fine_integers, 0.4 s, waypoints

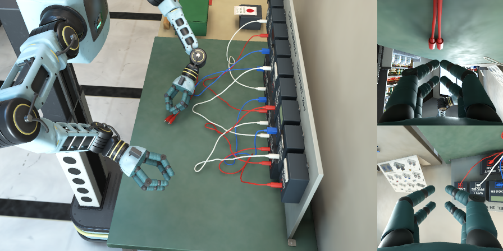R 354 -421 226, 87 -32 -37, 35 94 0, 18, tips 19 -17 131, 19 17 131, -19 17 131, -19 -17 131. L 325 -8 68, -40 -75 -52, 88 -47 0, 0, tips 18 7 131, 19 -9 131, -19 -8 131, -19 8 131. Base. Camera 465 -967 1112, -5 64 -76, 100 8 0
35353,-42126,22596,3507,19302,-2296,1777,1856,-1669,13094,1857,1727,13112,-1857,1701,13115,-1857,-1704,13117,32507,-845,6808,20319,12265,-11363,0,1841,745,13149,1857,-856,13123,-1857,-808,13144,-1857,803,13142,0,0,0

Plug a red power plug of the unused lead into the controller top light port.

35352,-42128,22598,3506,19299,-2294,1840,1856,-1674,13091,1857,1737,13107,-1857,1627,13122,-1857,-1714,13113,32094,-1588,4410,20337,12279,-11310,31,1840,-2,12868,1857,235,12759,-1857,229,12724,-1857,-234,12722,-11,-1,0
